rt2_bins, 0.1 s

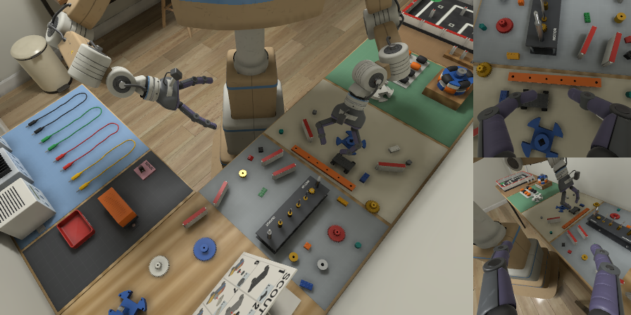R 304 -116 240, -15 82 -55, 98 8 -16, 126, tips 0 -74 146, 0 74 147. L 371 235 74, 41 -31 -86, -61 -79 0, 45, tips 0 32 132, 0 -30 131. Base. Camera 867 6 865, -52 -7 -85, 0 100 -8

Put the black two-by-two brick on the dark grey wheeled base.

0 128 128 128 128 128 128 0 128 128 128 128 128 128 125 110 128 129 126 142 184 128 128 128 128 127 128 128 128 128
